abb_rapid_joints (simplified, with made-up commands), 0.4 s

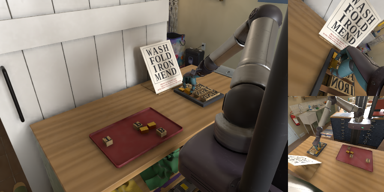R joints 66 62 32 82 22 12 -75, 563 -365 52, 9 -3 -100, 99 -4 9, 19, tips 16 23 124, 15 69 125, 6 45 63, -10 43 55, -22 42 51. Torso joints 747. Base. Camera -162 501 636, 70 -52 -49, -62 -79 -3
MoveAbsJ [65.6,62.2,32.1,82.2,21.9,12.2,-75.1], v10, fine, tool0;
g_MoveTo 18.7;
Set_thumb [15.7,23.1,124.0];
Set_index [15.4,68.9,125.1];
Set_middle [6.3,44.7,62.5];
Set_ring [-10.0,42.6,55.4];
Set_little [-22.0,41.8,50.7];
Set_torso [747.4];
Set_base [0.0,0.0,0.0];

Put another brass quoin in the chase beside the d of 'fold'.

MoveAbsJ [67.5,64.4,34.3,81.8,21.3,10.9,-77.2], v30, fine, tool0;
g_MoveTo 3.4;
Set_thumb [17.0,37.0,121.0];
Set_index [16.9,56.0,122.0];
Set_middle [6.3,44.7,62.4];
Set_ring [-10.5,42.1,55.6];
Set_little [-21.6,41.8,50.6];
Set_base [-0.1,-0.2,0.0];
